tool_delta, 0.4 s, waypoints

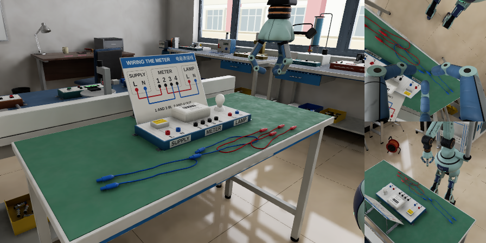R 260 134 765, 0 100 0, -65 0 -76, 32, tips 0 -28 133, 20 11 133, -19 11 133. Base. Camera 423, 1 35 94, 100 -2 0

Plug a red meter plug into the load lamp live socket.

R503502499500500500491t500506500i498499500m502499500 B519487500
